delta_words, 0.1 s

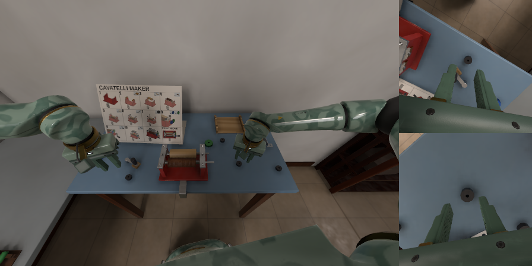R 193 518 315, -2 100 0, -94 -2 35, 42. L -289 396 213, 2 100 1, -95 2 -30, 29. Base. Camera 588, 0 74 67, 100 0 0

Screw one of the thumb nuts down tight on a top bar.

R left 1 down 7 tipaway 0 L left 25 up 5 near 17 tipnear 1 ccw 2 B500500500
